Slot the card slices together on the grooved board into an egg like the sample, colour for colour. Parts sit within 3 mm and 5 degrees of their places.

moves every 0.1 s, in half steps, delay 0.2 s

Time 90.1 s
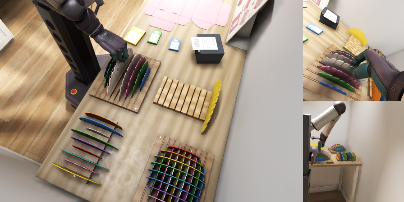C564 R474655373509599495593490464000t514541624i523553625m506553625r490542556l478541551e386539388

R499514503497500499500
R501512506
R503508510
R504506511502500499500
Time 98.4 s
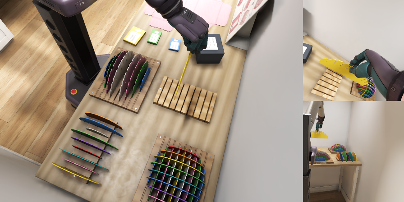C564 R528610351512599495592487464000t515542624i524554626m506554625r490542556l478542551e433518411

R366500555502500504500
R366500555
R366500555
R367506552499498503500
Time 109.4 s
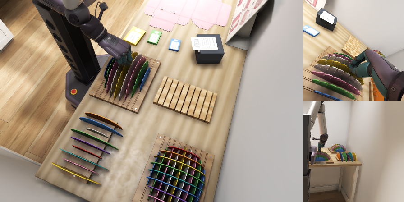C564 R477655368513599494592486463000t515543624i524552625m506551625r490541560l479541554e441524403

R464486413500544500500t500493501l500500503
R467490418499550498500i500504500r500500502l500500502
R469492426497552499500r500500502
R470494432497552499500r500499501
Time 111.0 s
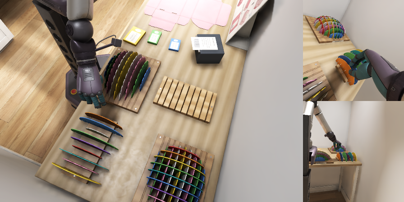C564 R459652322501599484510484402009t515535625i524559625m507558625r490540566l478540559e468536408

R472504428496550500500e547558486
R470506423497550499500
R466512416497548499500
R464520413498542501500e497550436
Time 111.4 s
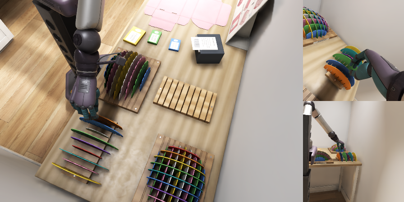C564 R455653310497599483482483403009t515535625i524559625m507558625r490540566l478540559e476545406

R473538433498528501500
R482550459
R492552486
R498542501
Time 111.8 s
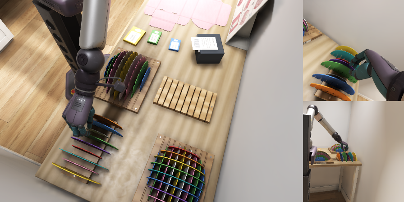C564 R450658298493598484464483408009t515535625i524559625m507558625r490540566l478540559e476553397

R498526505
R500512504
hold
hold
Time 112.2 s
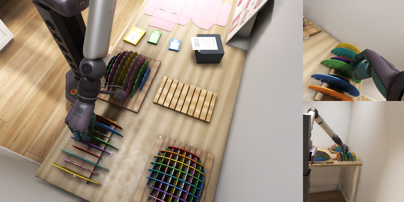C564 R450663298493598483463482409009t515535625i524559625m507558625r490540566l478540559e479558396

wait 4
R502500504
R505500504t500506500i500495500m500496501
hold
Rt500506500i500495500m500495500
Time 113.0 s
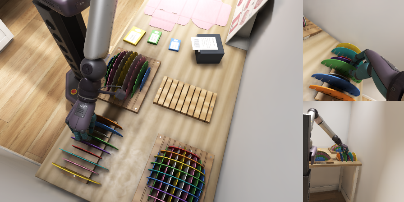C564 R451664298493598483464482409007t515536625i524558625m507558625r490540566l478540559e480559396

Rt500505500i500495500m500494500
Rt501507498i499497499m499497498r500500499
Rt501513495i498495498m499495497r500500497l501500498
Rt502518492i498494496m499494495
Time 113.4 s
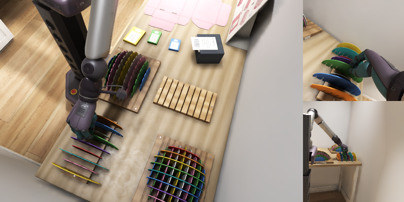C564 R451664298493598483463482409000t515540626i524553626m507553626r490540566l478540559e480559396

Rt502516493r500500497l501500497
Rt502516494i498492497m499491496r500500497
Rr500500497l501500498
Ri498491497r500500497l500500498
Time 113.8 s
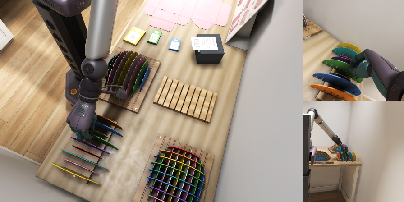C564 R451664298493598483464482409000t515542624i524554625m506554625r490540562l479540556e480559396

hold
Rm500492496r500500497l500500498
R499482503
R500450504i498492497r500501498l500501498e466446505
R502412508e445412516
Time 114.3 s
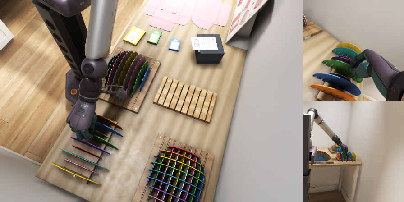C564 R451663298493598483464482409000t515542624i524554625m506554625r491540559l479540554e480558396

R504382516e429388532
R509368529r499501499l500501498e428384551
R516366546e430388568
R523380567e442400586
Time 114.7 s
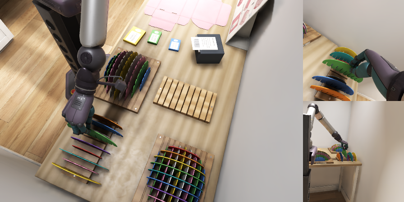C564 R452647300493598483463482409000t515542624i524554625m506554625r490541557l478541552e470542401

R531398590r500501499e456416599
R540426610e473432608
R545454624e485448611
R549478631e492462607
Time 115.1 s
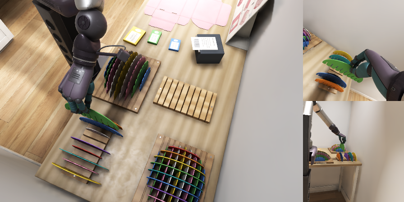C564 R457629313493598483464482409000t515542624i524554625m506554625r490542556l478541551e462527417

R549492635e490472603
R550498637e486476599
R548502638e480478593
R550504637e473480583
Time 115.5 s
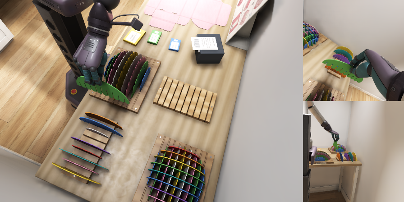C564 R465627335493598483464482409000t515542624i524554625m506554625r490542556l478541551e461522434

R549508635e470482575
R548514633e474488564
R547524632e481494558
R540534615e499504548
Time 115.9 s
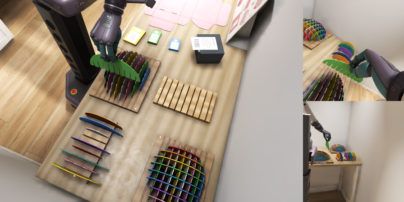C564 R473628357493598483464482409000t515542624i524554625m506554625r490542556l478541551e456519448

R530544588e521514539
R518542558
R507528530
hold
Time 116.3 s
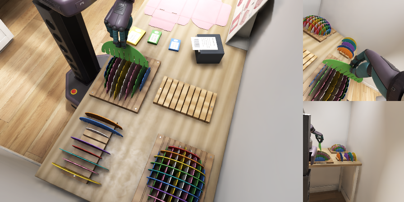C564 R479634374493598483463481409000t515542624i524554625m506554625r490542556l478541551e458520455

hold
R497500499
hold
hold
hold
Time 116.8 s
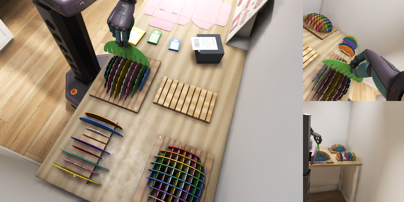C564 R480636375493598483463482409000t515542624i524554625m506554625r490542556l478541551e459521456

R496500497
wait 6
R498506496505500497500
R498512496511500496500
R498520496
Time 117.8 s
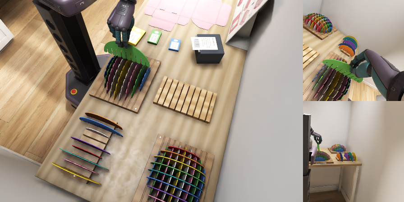C564 R480636375493598483463482409000t515542624i524554625m506554625r490542556l478541551e460521455

R498528496
R497538499
R497546499
R498552501
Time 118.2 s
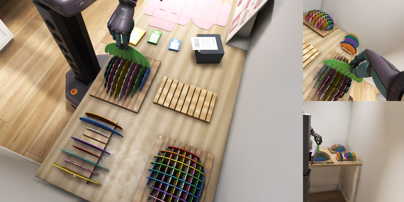C564 R480640375495599488463487408000t515542624i524554625m506554625r490542556l478541551e463522453

R497556499e559544509
R497558499e560548510
R497554499t501516494r500501499e558548510
R497538499
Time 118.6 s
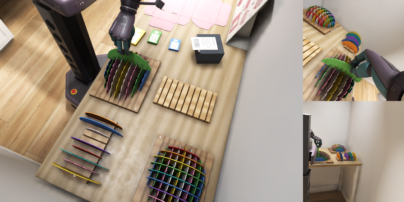C564 R480648375495599488463487408000t515542624i523553625m506554625r490542556l478541551e472529454

hold
R495510498
hold
R497500499
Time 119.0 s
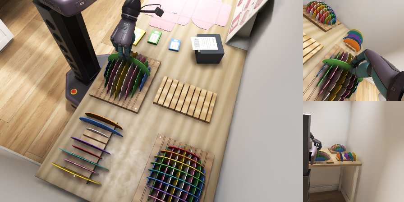C564 R480654375495599488463487408000t515542624i523554625m506554625r490543556l478541551e477533454

hold
Rt500508497i499496498m500496498
Rt500499500i500499500m500499500
R497498499t500498500i500502500m500502500
Rt500496500i500504500m500504500
hold
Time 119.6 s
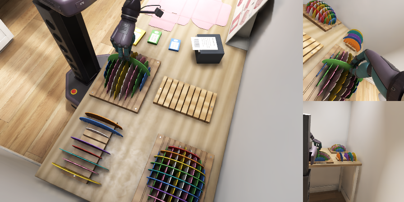C564 R480654375495599488463487408000t515540625i524554626m507555626r490543556l478541551e477533454

hold
Rt500498500r500499504l500500502
Rr500499503l500499503
R497496499i500499500r500498507l501498506
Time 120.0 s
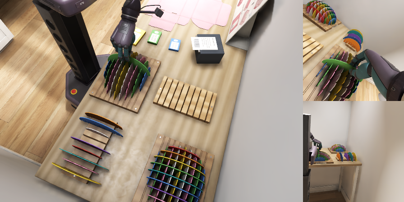C564 R480654375495599488463487408006t515537624i524558625m507558626r490543556l478541551e477533454

R497494499r500499504l500499503
R496486500
R490478503497500499500r500500502l500500502
R483472507496500500500
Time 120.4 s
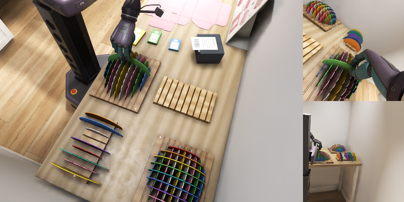C564 R480653375495599488463487408007t515536624i524557625m507558626r490541562l478540555e476532454

R474470512492500502500r500500502
R474478512m500499500r500500502l500500502
R483486507
R490494503r500500502
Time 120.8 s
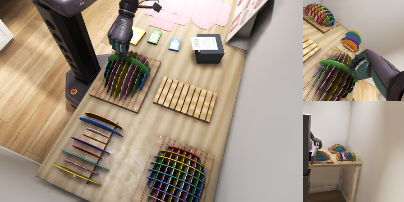C564 R477649376494599485464484408007t515536624i524557625m507558626r490541564l478540558e472529457

Rr500499501l501500501
Rt500505500i500495500m500494500
R497500499
Rt500505500i500495500m500494500
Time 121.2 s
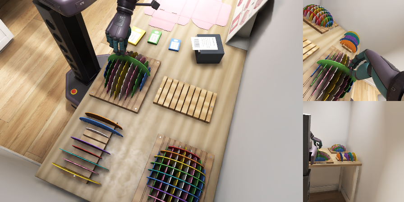C564 R476648377494599485463483408005t515537625i524556625m507556626r490540566l479540559e471529458

Rt501502499i500498499m499498499
Rt501507498i499496499m499496498r500500499l500500499
Rt501511496i499495498m499494497r500500497l500500497
R497506499t501512496i499494498
R497516499t500504499i500498499m500498499r500500497
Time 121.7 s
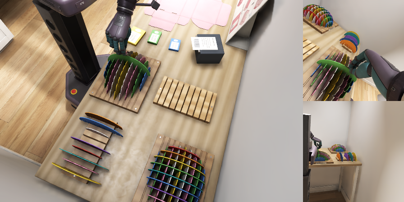C564 R476648376494599485463483408000t515542624i523551625m506551625r490540565l479540559e471529458

R497528499r500500497l500500498
R498536501i499499500l500500498
R498538501t501505498i499498499m500497498r500501498l500501498
R498538501t501507498i499497499m500496498e540542515
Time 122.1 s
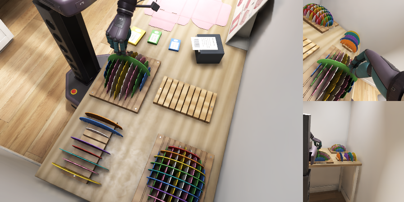C564 R476651376494599484463483408000t515542624i524551625m506550625r490540562l479540556e475532458

R496530500e533536514
Rr499501499e520524512
R496508500
R496508497500500500500t501506498i499496499
